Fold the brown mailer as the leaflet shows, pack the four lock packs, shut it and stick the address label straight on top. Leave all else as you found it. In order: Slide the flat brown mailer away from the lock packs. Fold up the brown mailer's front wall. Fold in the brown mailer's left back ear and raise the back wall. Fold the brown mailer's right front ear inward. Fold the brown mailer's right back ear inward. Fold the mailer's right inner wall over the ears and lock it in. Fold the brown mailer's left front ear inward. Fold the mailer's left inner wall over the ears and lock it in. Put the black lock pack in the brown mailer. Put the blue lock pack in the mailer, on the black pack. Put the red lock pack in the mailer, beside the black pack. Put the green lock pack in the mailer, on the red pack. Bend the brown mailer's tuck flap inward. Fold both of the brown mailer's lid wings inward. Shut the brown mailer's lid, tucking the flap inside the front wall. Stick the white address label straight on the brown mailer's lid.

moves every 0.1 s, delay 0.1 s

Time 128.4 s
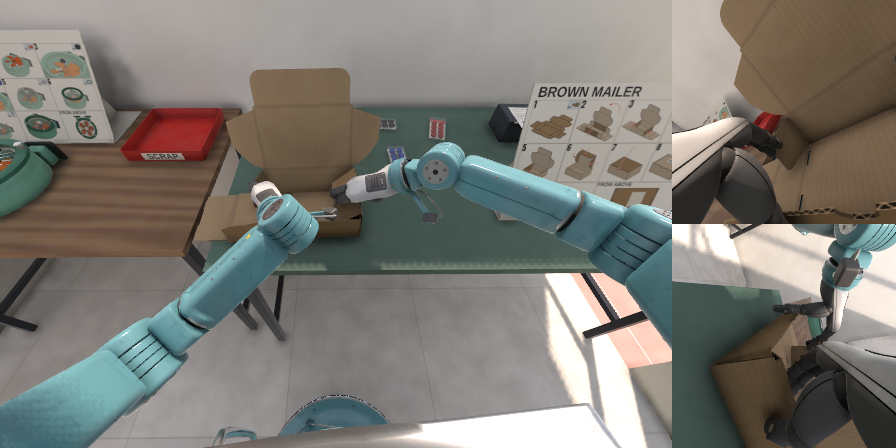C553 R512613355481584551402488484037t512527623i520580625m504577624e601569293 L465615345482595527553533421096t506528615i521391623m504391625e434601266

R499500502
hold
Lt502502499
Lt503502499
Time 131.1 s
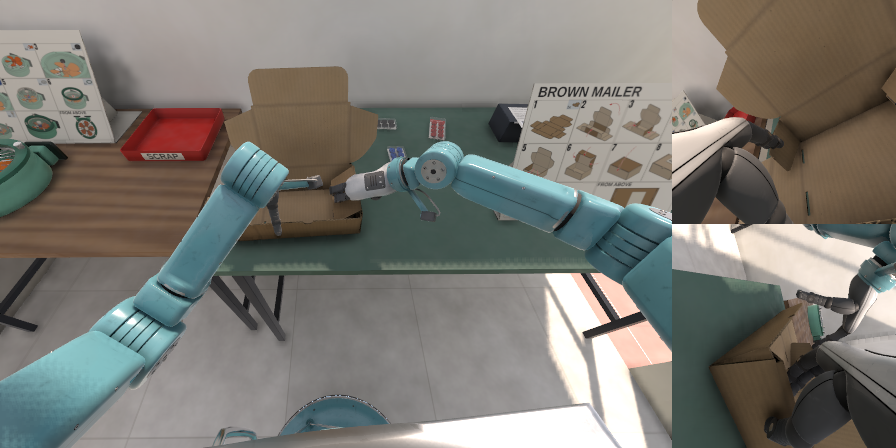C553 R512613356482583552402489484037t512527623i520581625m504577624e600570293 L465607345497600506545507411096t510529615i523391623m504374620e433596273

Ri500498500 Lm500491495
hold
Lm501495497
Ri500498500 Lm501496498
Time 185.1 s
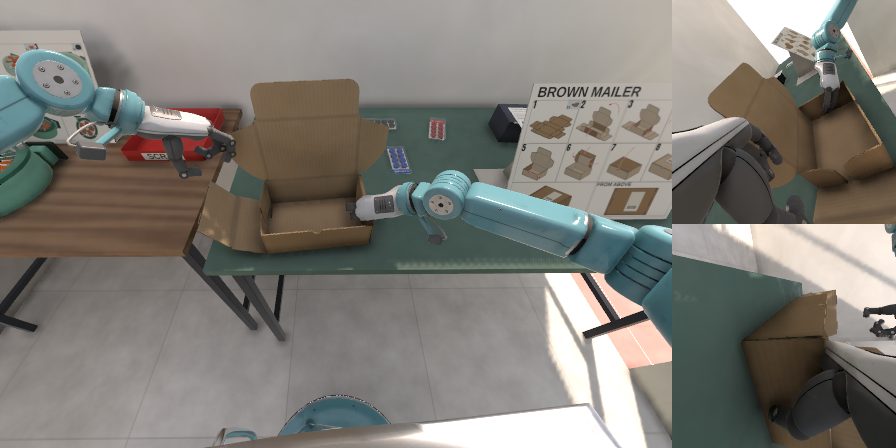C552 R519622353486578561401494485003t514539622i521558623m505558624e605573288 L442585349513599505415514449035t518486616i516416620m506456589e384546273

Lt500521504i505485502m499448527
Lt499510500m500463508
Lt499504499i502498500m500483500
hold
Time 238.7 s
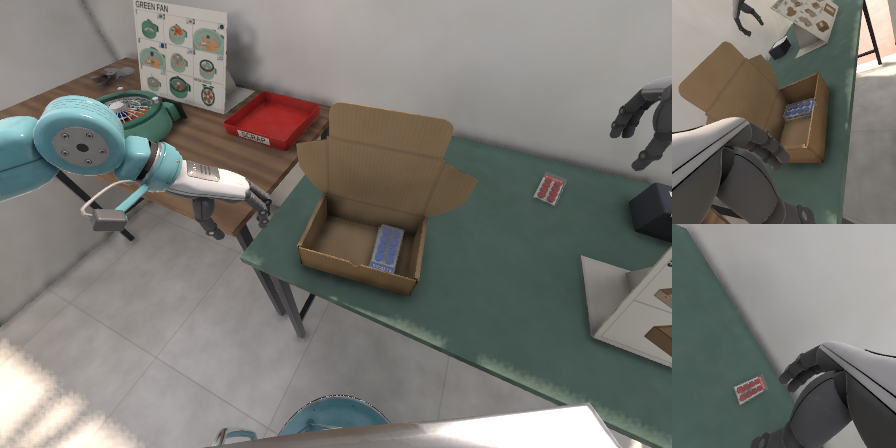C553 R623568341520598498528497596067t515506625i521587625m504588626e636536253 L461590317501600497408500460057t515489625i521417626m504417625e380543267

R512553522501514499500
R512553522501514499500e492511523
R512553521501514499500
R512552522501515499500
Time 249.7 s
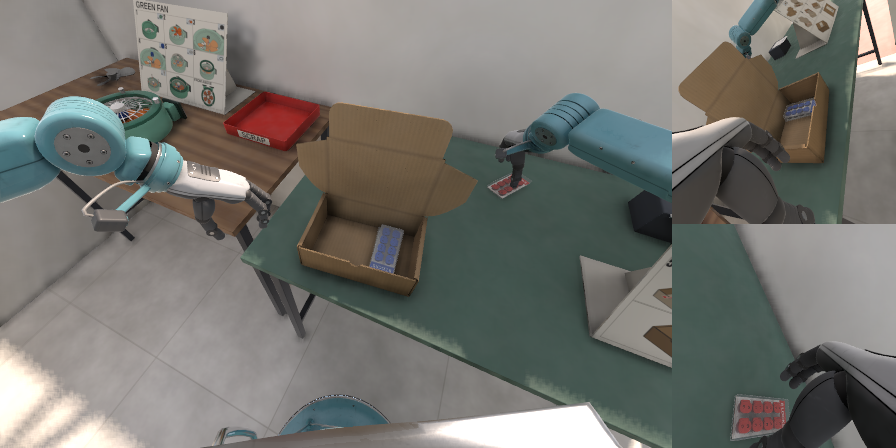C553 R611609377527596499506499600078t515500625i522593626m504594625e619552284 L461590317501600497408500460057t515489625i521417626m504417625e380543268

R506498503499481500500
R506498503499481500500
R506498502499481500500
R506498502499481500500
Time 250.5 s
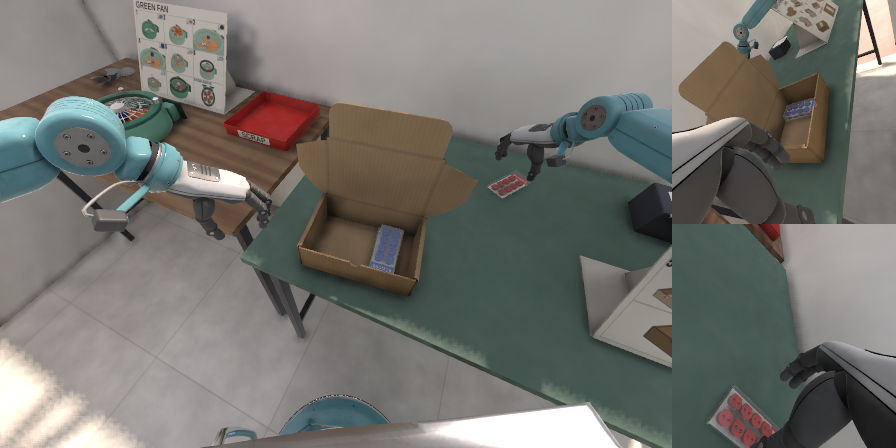C553 R616607379524597511453502588078t515500625i522593626m504594625e619551283 L461590317501600497408500460057t515489625i521417626m504417625e380543268

R501500500
hold
hold
hold
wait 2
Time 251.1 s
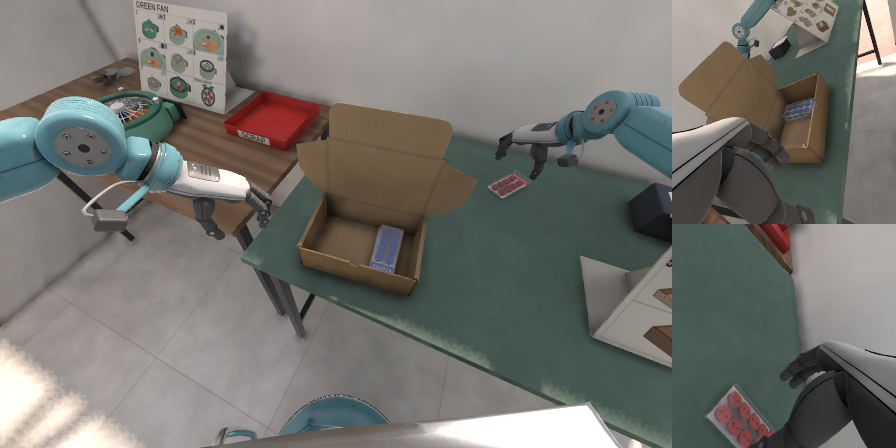C553 R616607379523597511449503586078t515500625i522593626m504594625e619552284 L461590317501600497408500460057t515489625i521417626m504417625e380543268

R501500499
hold
hold
hold
R501512500
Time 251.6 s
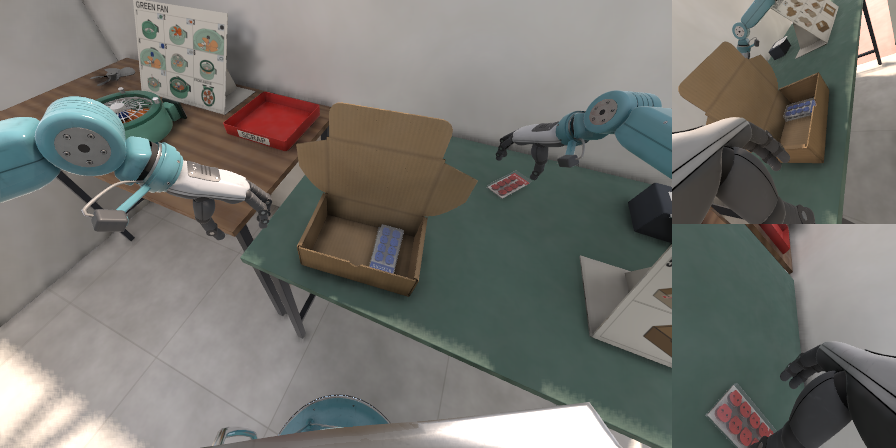C553 R616607379523597511449503586078t515500625i522593626m504594625e619551284 L461590317501600497408500460057t515489625i521417626m504417625e380543268

R503524500e496506503
R503529500
R503528501
R501528500
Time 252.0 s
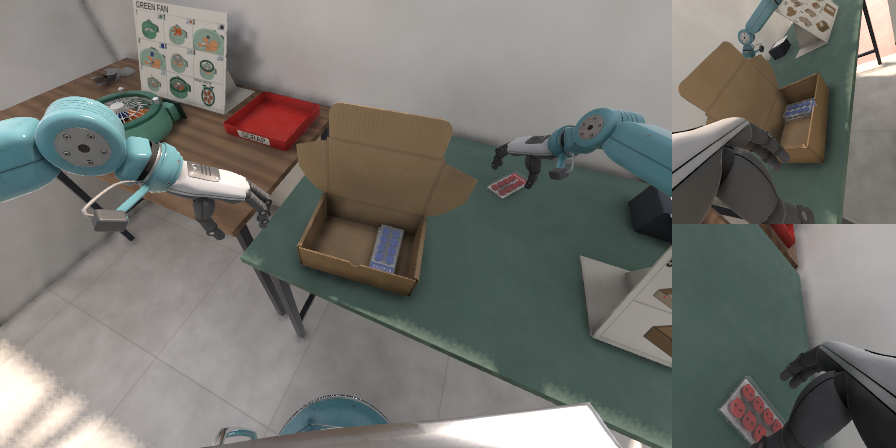C553 R617617379523597511449503586078t515500625i522593626m504594625e618554285 L461590317501600497408500460057t515489625i521417626m504417625e380543268

R501526500
R500517500
R500507500
Ri500501500
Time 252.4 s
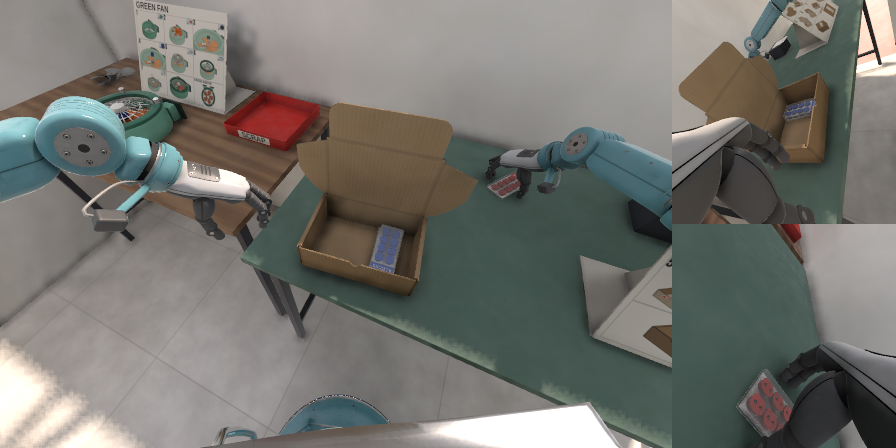C552 R618624380523597512449502586078t515500625i521593626m504594625e615559286 L461590317501600498408500460057t515489625i521417626m504417625e381543268

hold
hold
Rt500504500i500495500m500495500
Rt500510500i500489500m500489500
Rt500510500i500488500m500488500
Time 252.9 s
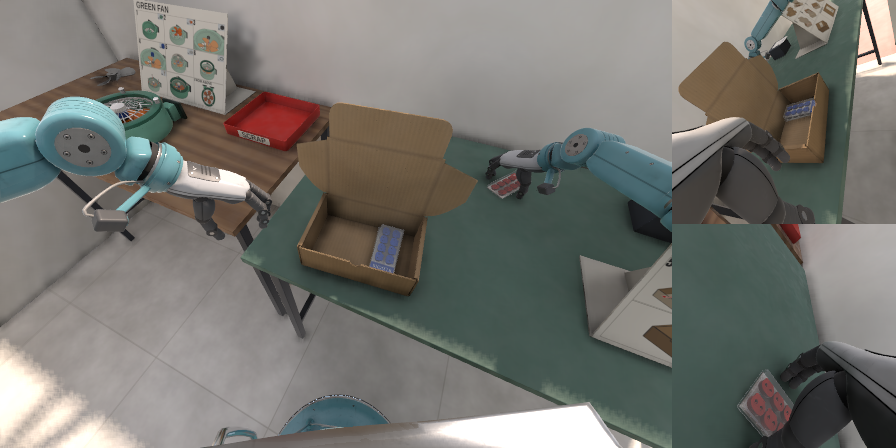C552 R618625380523597512449501586074t515502625i521592625m504591625e615559286 L461590317501600498408500460057t515489625i521417626m504417625e380543268

Rt500510500i500487500m500488500
Rt500509500i501488500m500495500
Rt500508500i501488500m500495500
Rt500502499i501497500m500498499
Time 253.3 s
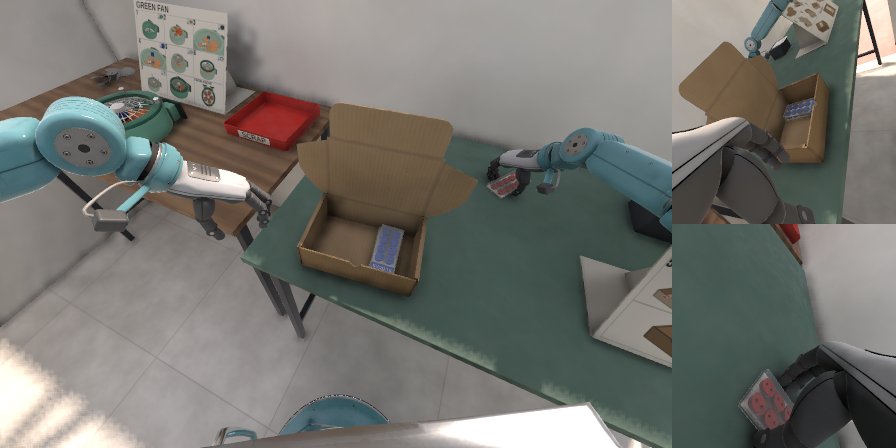C552 R617624380523597512449501586054t515513625i520584625m504579626e615559286 L461590317501600498408500460057t515489625i521417626m504417625e381543268

Rt500513498i500492500m500492498
Rt501525495i500485498m500489497
Rt501527494i500482498m500488497
Rt501529492i500479496m501483496
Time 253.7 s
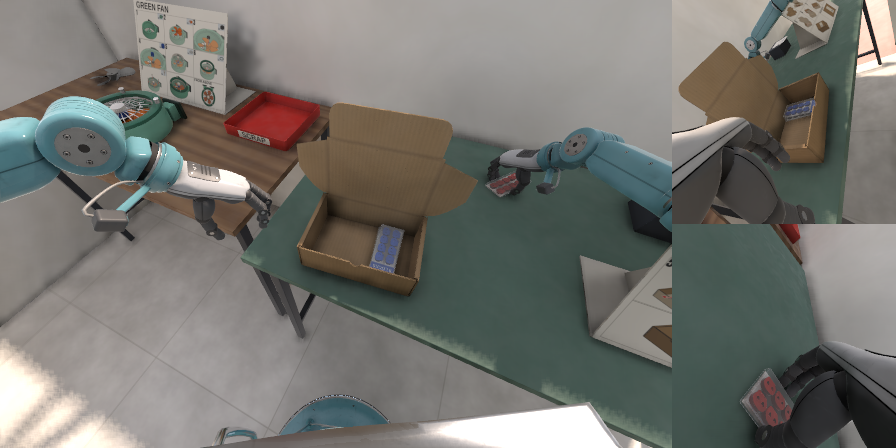C552 R617624380523597512449501586048t516517624i521580625m503579625e615559286 L461590317501600498408500460057t515489625i521417626m504417625e381543268

Rt501529493
Rt501527493
Rt501527494i500482497m501484497
Rt500525495i500484498m501486497
Rt500523495i500485498
Rt500521496i500487498m500487497
Rt500519496i500488498m500488497
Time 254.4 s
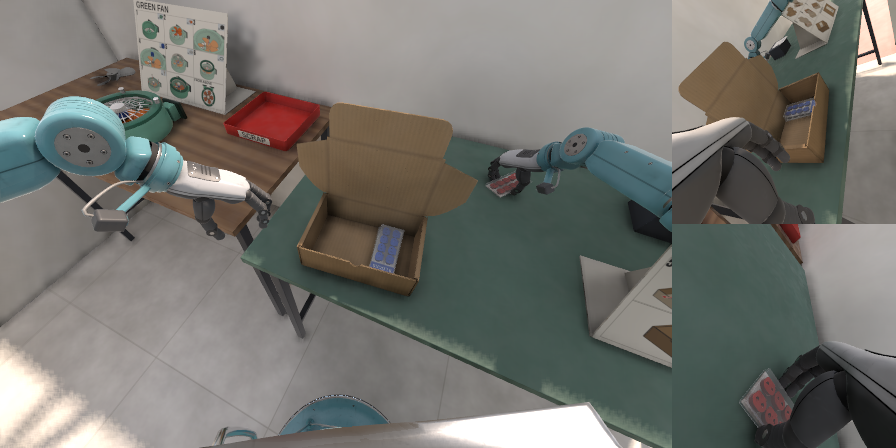C552 R617624380523597512449501586048t516515624i521579625m504578625e615559286 L461590317501600498408500460057t515489625i521417626m504417625e381543268

Ri500489499
Rt500518497
Rt500520497i500488499
Rt500522496i500487498m501487497
hold
Rt500523495i500486498
R501492498
R500470497
R498450495500499499500i500488498
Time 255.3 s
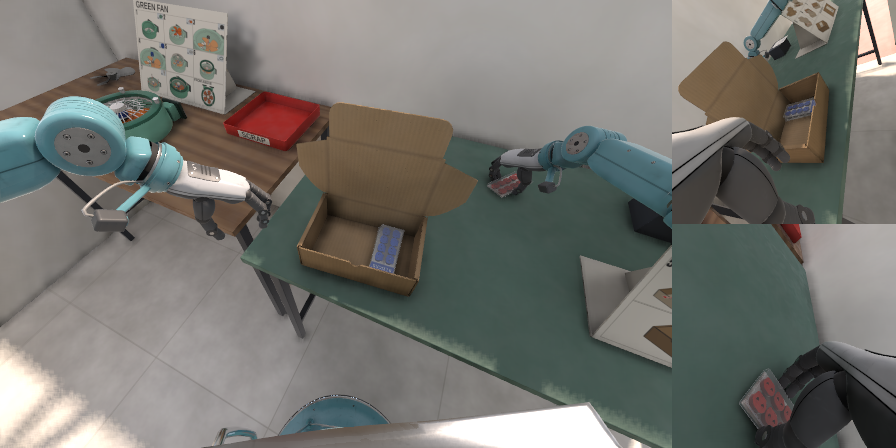C553 R617622379523597511449502586047t516515624i521579625m504576625e615558286 L461590317501600497408500461057t515489625i521417626m504417625e380543267

R495445489500497500500t500522496m500491498
R492447484499495500500t500520496m500492498
R491449481499495500500t501519497i499488499e517477482
R490450479500495500500i499489499e516478480
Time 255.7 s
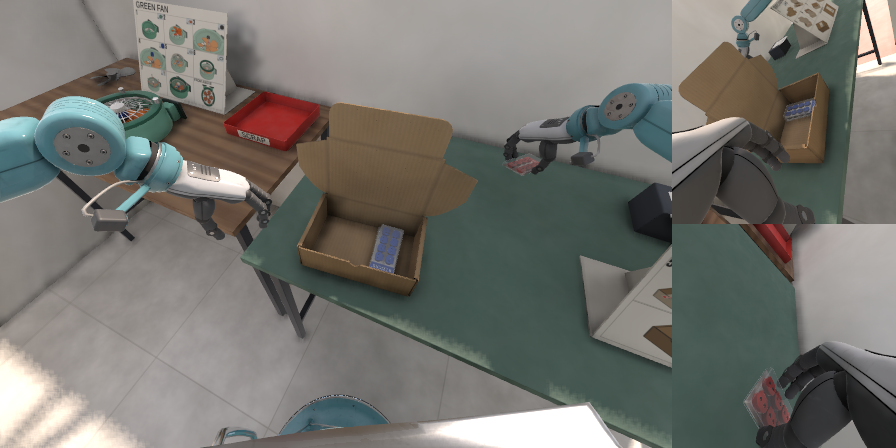C553 R615597373523596513445503583047t515515624i521579625m504575625e624547278 L461590317501600497408500461057t515489625i521417626m504417625e380543267

R489450478500495501500t501518497
R488450477499495501500
R488450478499495500500
R489450478499495500500
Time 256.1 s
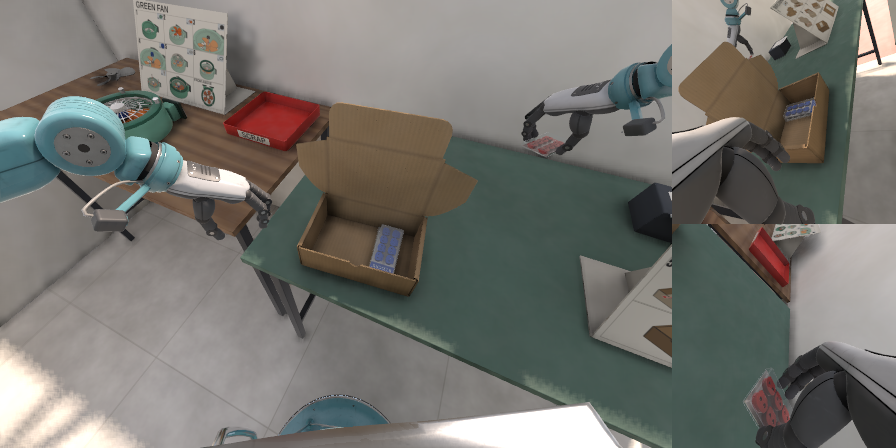C553 R610576364522596514439502579047t515515624i521579626m504575625e629540271 L461590317501600497408500460057t515489625i521417626m504417625e380543268

R489450477499495501500
R488450477500495501500
R488450478500495500500
R491461483499496500500
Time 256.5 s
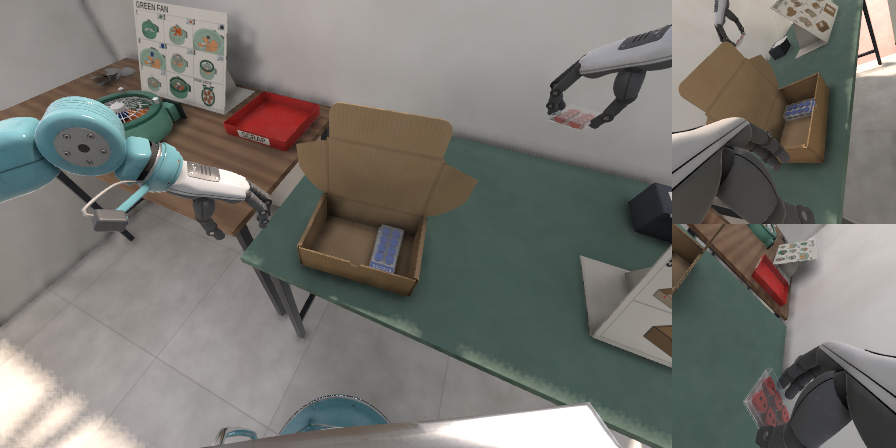C553 R606558356521596516434502575047t515515624i521579626m504575625e631537268 L461590317501600497408500460057t515489625i521417626m504417625e380543268

R495480491
hold
hold
hold
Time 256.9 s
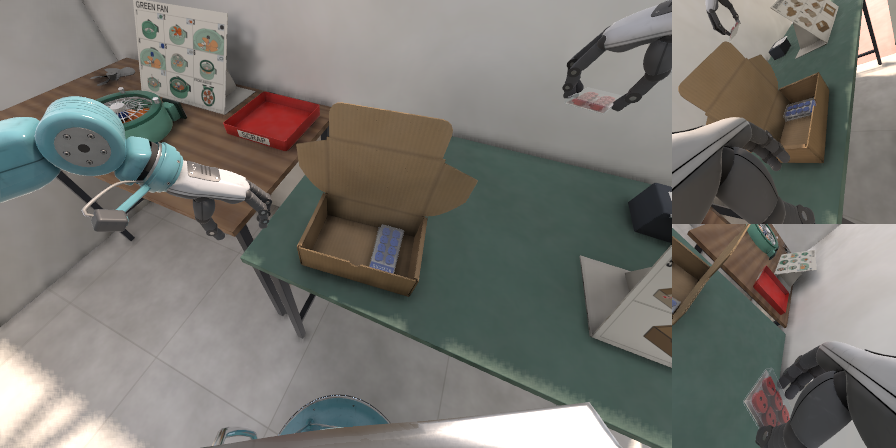C553 R604550352521597516432503573047t515515624i521579626m504575625e630534268 L461590317501600497408500460057t515489625i521417626m504417625e380543268

R491482490500498500500t502517497i499490498m500493498
R481465480500496500500e499490501
R470463474500495500500e499488501
R462474473500495500500t501518497i500489498m501492498e498490502
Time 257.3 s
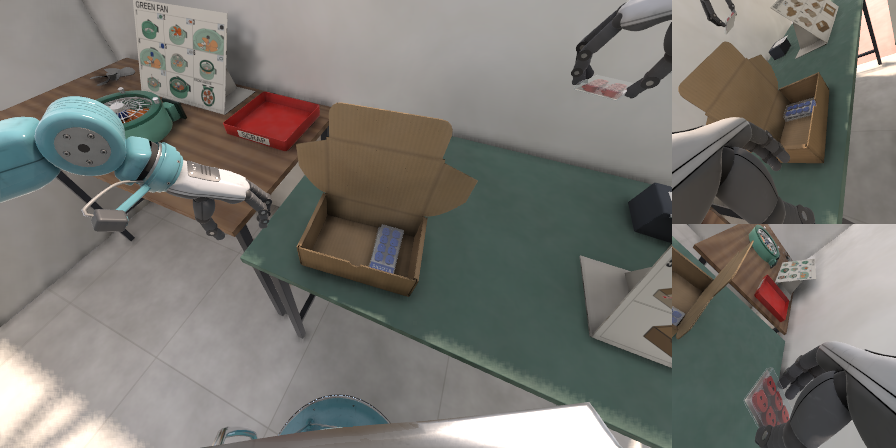C553 R599541347520597517430502571047t516515624i520579625m504575625e630532268 L461590317501600497408500460057t515489625i521417626m504417625e380543268

R456485474499495500500t501520497i500488499
R452491475500495500500
R450495476500495501500
R450497476499495501500
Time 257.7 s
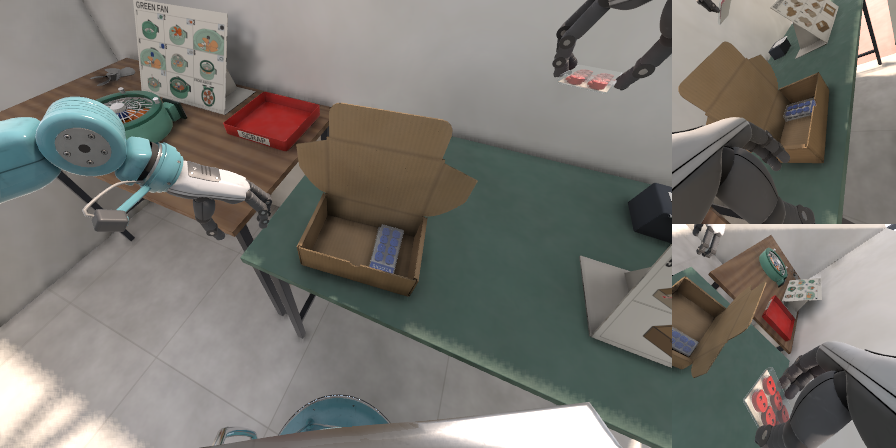C553 R577535335519596519424502565047t516516624i521579625m504575625e628529271 L461591317501600497408500461057t515489625i521417626m504417625e380543268

R451497476499494500500t500519497
R450497476500494500500e488489517
R450497476500495501500e485488519
R450497476499495501500e482487521 Le499500500
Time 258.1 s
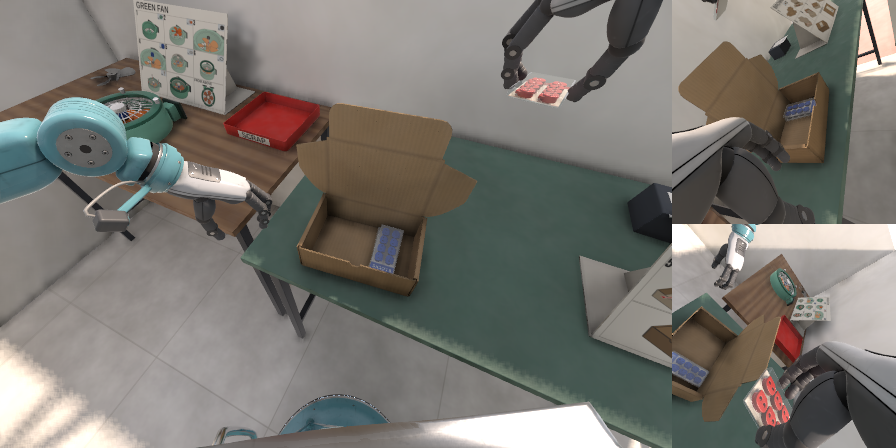C553 R559534326518596520420503560047t516515624i521579626m504575625e625527277 L461591317501600497408500461057t515489625i521417626m504417625e380543268

R451497476499495500500
R450497476500495500500
R450500477500495501500t501518497i500489498
R451507480500495501500
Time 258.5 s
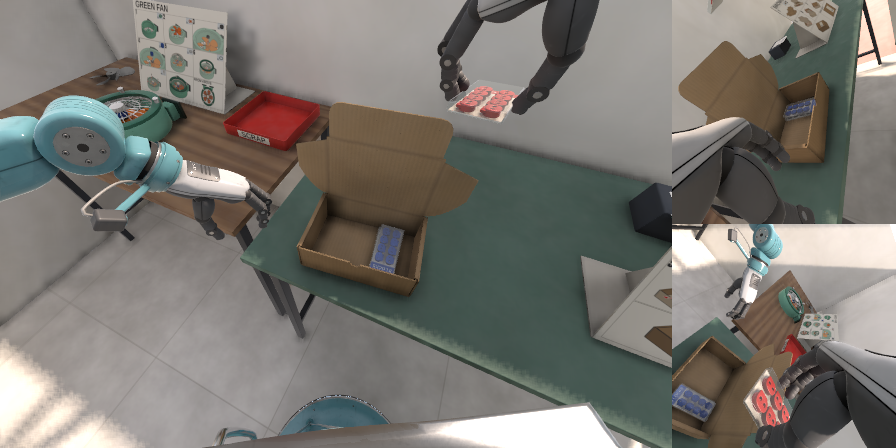C553 R535533314516596521415503553047t516515624i521579625m504575625e612518289 L461590317501600498408500461057t515489625i521417626m504417625e380543268

R457521488500495501500
R464535496500495500500
R474545504500495500500e489518514
R482550510500495501500e495524509
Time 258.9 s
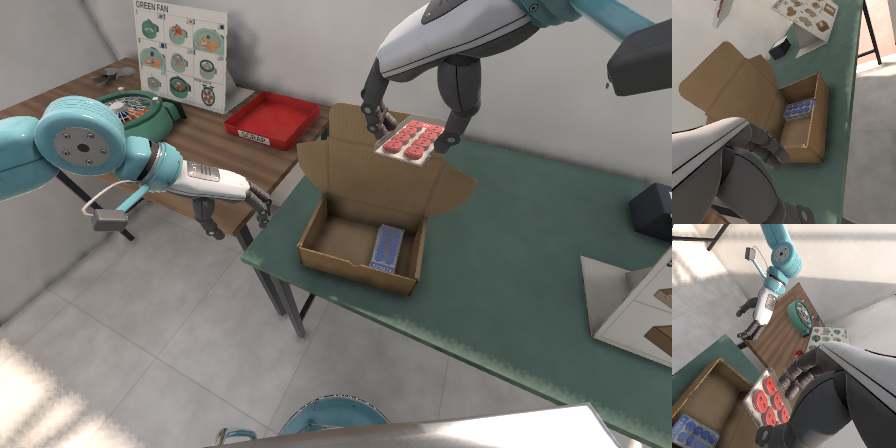C553 R520546312515596522412503547047t516515624i521579625m504575625e603521297 L461590317501600497408500460057t515489625i521417626m504417625e380543268

R487552513500494501500
R488553513500494501500
R488553514500495500500
R488553514500495500500
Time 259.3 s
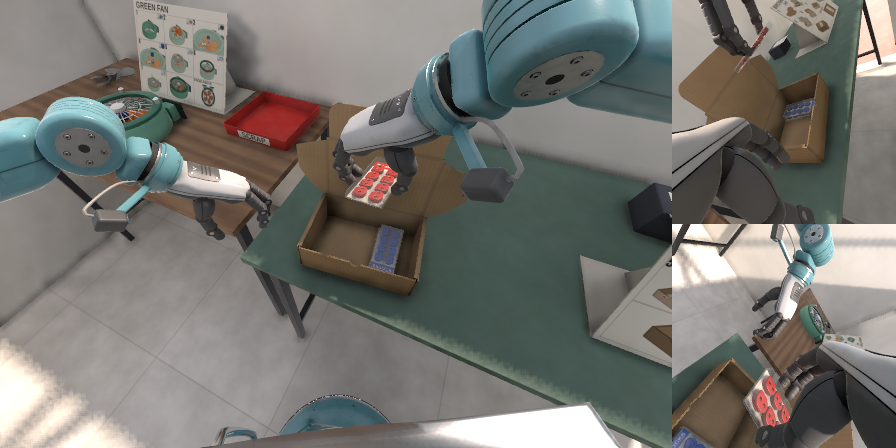C553 R515565317513597522409503541047t516515624i521579625m504575625e602530300 L461590317501600497408500460057t515489625i521417626m504417625e380543268

R488552514500495500500
R488552513501495500500e494528502
R488552514501495500500e494528501
R489549513500495501500e491525501
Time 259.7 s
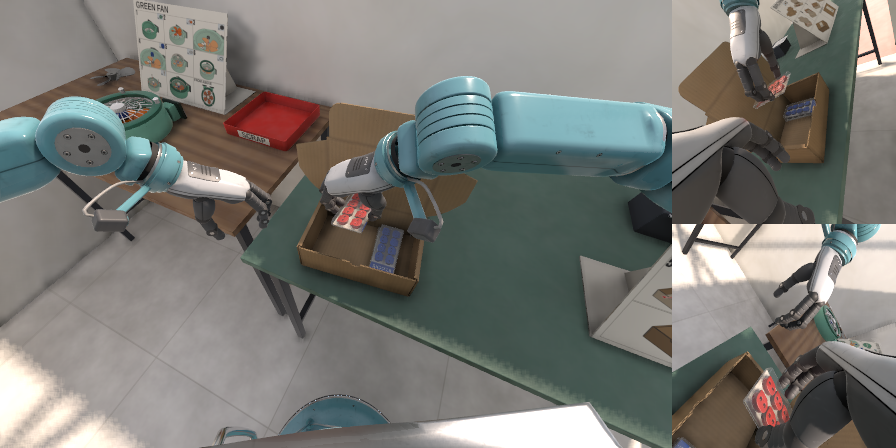C553 R508590323512597523406503534047t516515624i521579625m504575625e598546302 L461591317501600498408500460057t515489625i521417626m504417625e380543268

R493532508e495517500
R498512503501499500500
R500501501
hold
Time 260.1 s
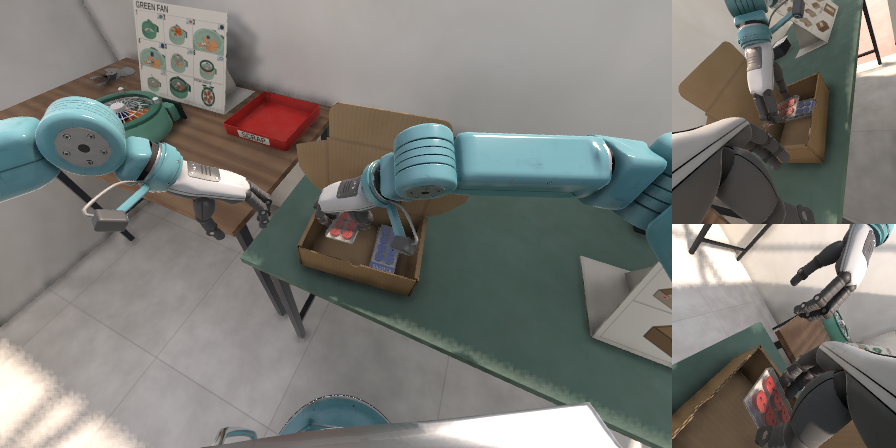C553 R506598325511597524405503531047t516515624i521579625m504575625e597550302 L461590317501600498408500461057t515489625i521417626m504417625e380543268

hold
hold
R498521501
R496544502t502518497i499489498
R497555502
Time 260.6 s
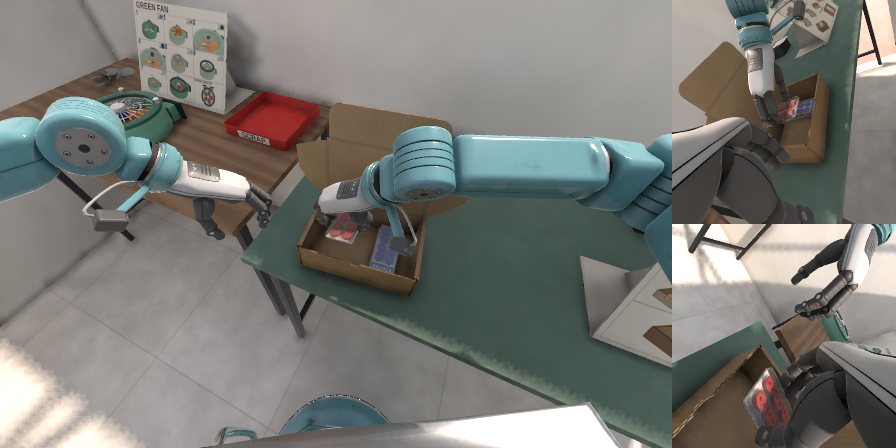C552 R506604326511597524405503531047t516515624i521579625m504575625e596556301 L461590317501600498408500460057t515489625i521417626m504417625e380543268

R500552502
R502538503
R502524503
R501511503t501519497i499488499
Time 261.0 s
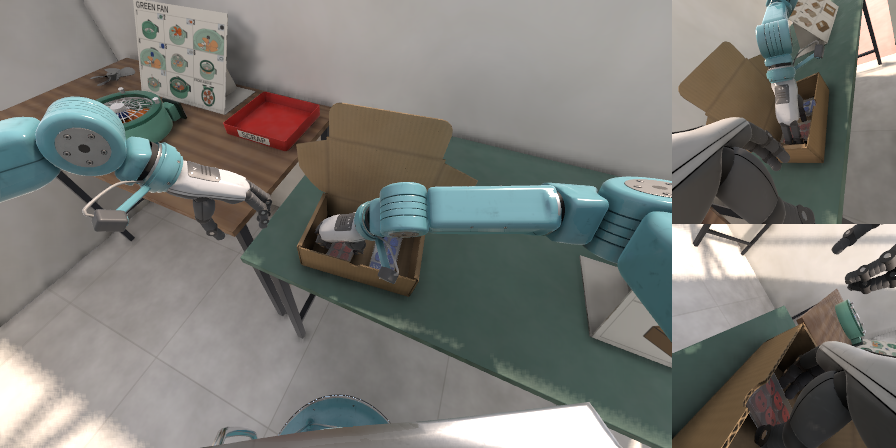C553 R506621327511597524405503531047t517515624i521579625m504575625e595564299 L461590317501600497408500460057t515489625i521417626m504417625e380543268

hold
Rt501522496m500493499
Ri500489498
Rt500521496
R500500501500500500500
hold
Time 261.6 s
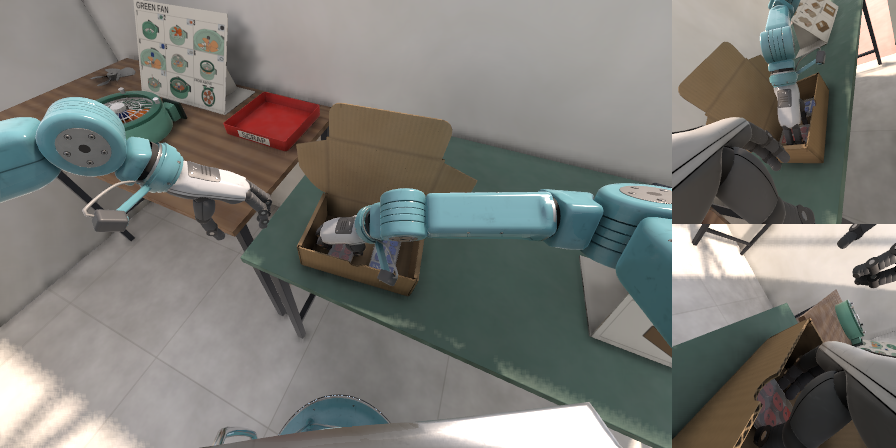C552 R505623327510596525405502531047t517514624i520578625m504574624e595565298 L461590317501600498408500460057t515489625i521417626m504417625e380543268

hold
hold
R500500500500500500500
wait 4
Rt500511499i500494499m500496499
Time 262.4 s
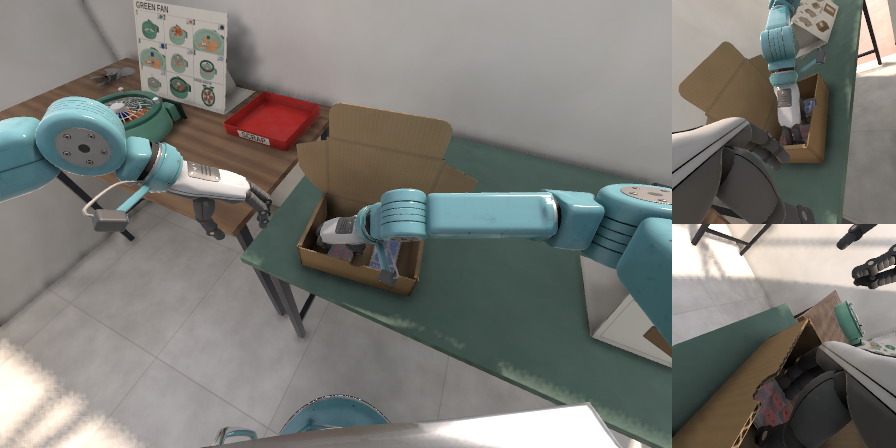C553 R505623327509596525405501531048t516514624i520579625m504575625e595565298 L461590317501600497408500460057t515489625i521417626m504417625e380543268

Rt500499500i500499500m500499500
Ri500501500m500501500
Rt500499500i500502500m500502500
Rt500499500i500502500m500503500
Rt500498500i500503500m500504500
Rt500492500i500508500m500512500
Rt499493500i500506500
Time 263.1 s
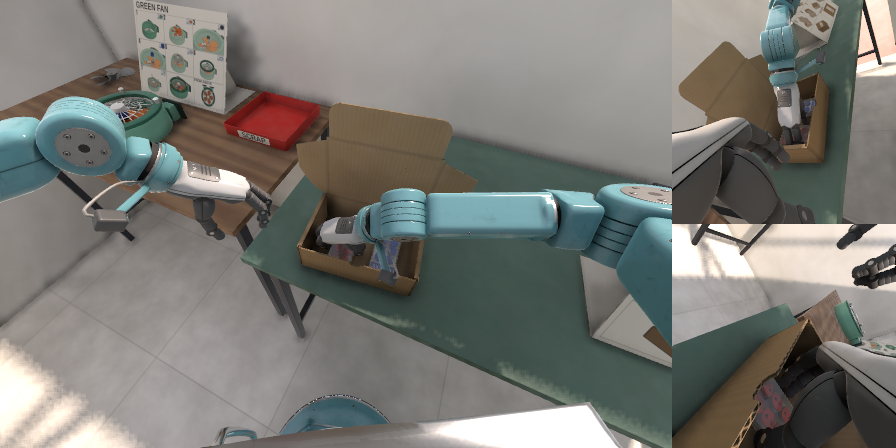C553 R505623327509596525405501531057t516510624i521584625m504581625e595565298 L461590317501600497408500460057t515489625i521417626m504417625e380543268

Rt499496500m500507500
hold
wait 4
R500491500499500499500i501500500
R501475500
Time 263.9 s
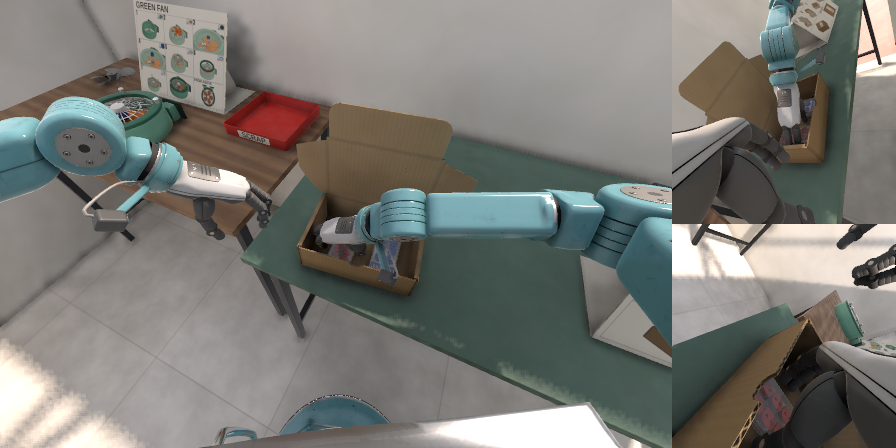C553 R506623327510596525405502531067t515506624i521588625m504588625e595564298 L461590317501600497408500460057t515489625i521417626m504417625e380543268

R502462499
R504456497
R510457494497498501500
R518461489492494502500
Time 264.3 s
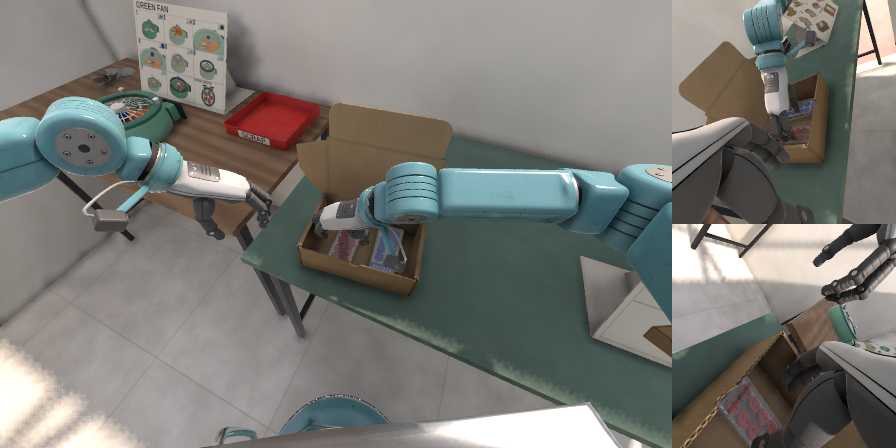C553 R507607326510597524405502530067t515506624i521588625m504588625e598555300 L461590317501600497408500461057t515489625i521417626m504417625e380543268

R525468484489491503500
R531474480488490504500
R534480477488490504500
R535483476488490503500
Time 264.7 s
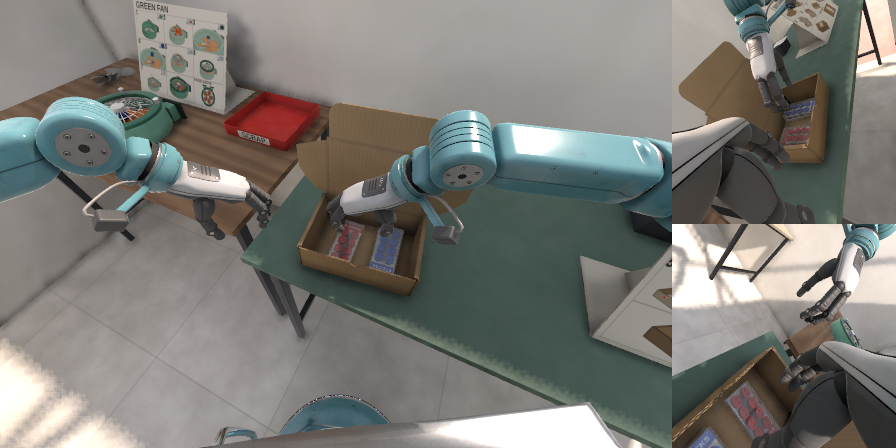C553 R516595320504599513402501520067t515506624i522588625m504588625e608549295 L461590317501600497408500460057t515489625i521417626m504417625e380543268

R527487481490492502500
R514494490494495501500
hold
hold
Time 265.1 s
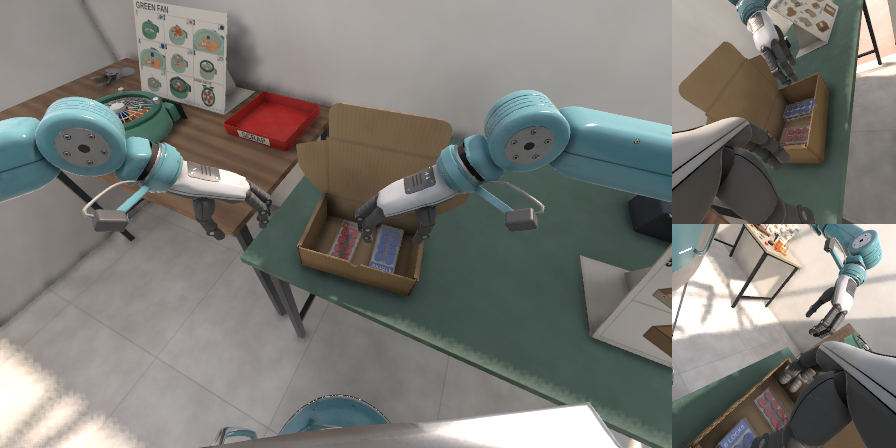C553 R526590312500600500400500508067t515506624i522588625m504588625e617546287 L461590317501600497408500460057t515489625i521417626m504417625e380543268

R500500500
hold
B498497500
B495492500
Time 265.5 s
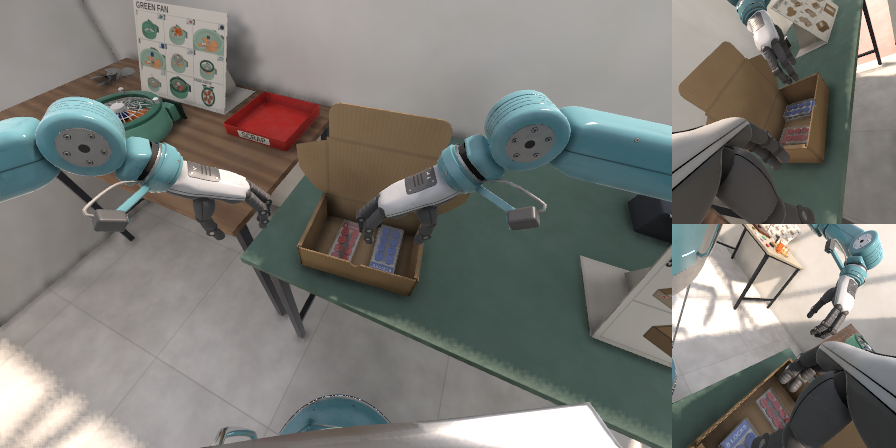C553 R527590312500600500400500508067t515506624i522588625m504588625e618546287 L461591317501600497408500460057t515489625i521417626m504417625e381543267

B491485500
B488479500
B485474501
B481469501
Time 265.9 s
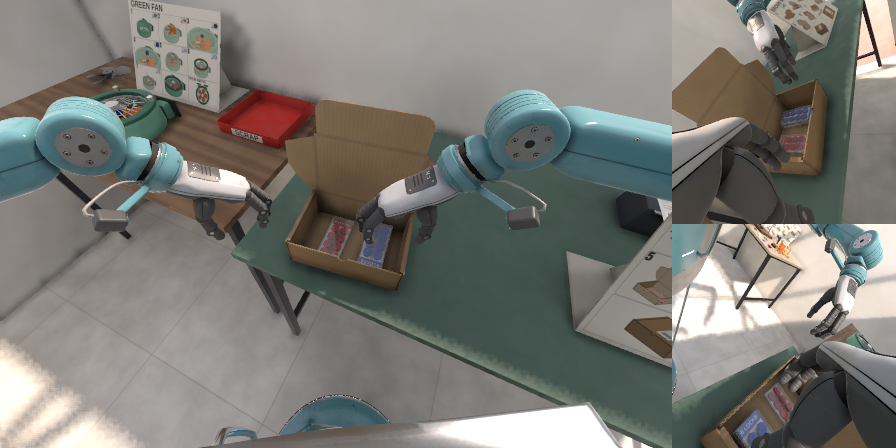C553 R527590312500600500400500508067t515506624i522588625m504588625e616546287 L461590317501600497408500461057t515489625i521417626m504417625e379543268

B478464501
B476459501
B473455501
B471451501
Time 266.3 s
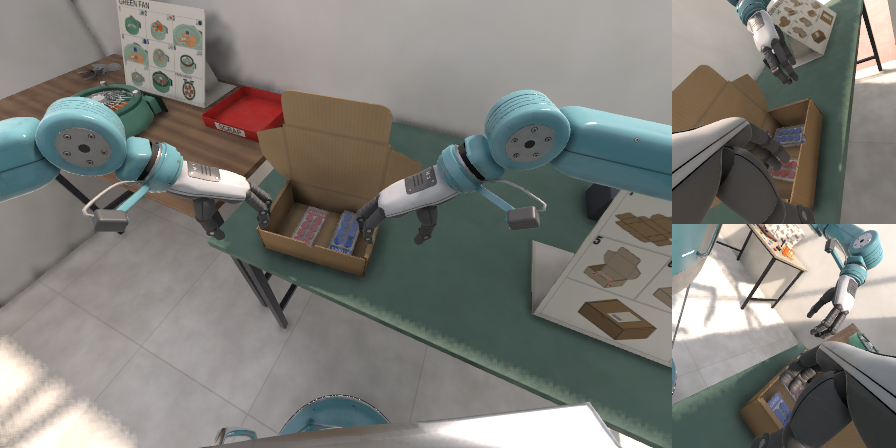C553 R527590312500600500400500508067t515506624i522588625m504588625e615546288 L461590317501600497408500461057t515489625i521417626m504417625e378543269

B469448501
B467445501
B466443501
B465441501
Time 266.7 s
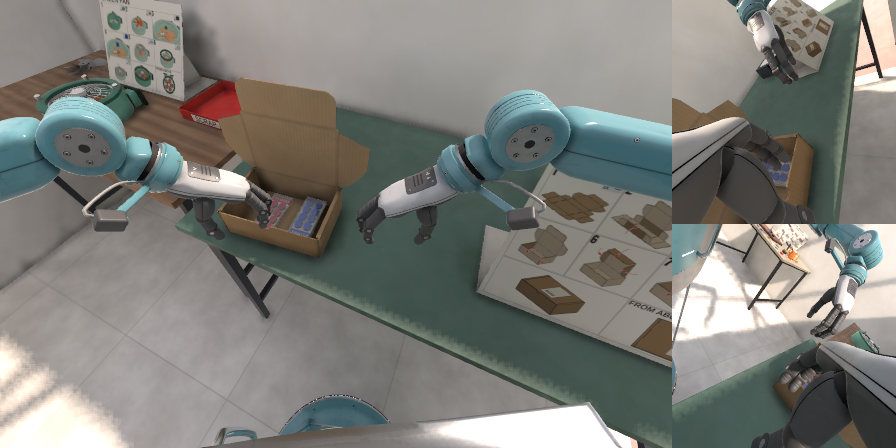C553 R527590312500600500400500508067t515506624i522588625m504588625e614546288 L461590317501600497408500461057t515489625i521417626m504417625e377543269

B464440501
B463439501
B464439501
B464439501
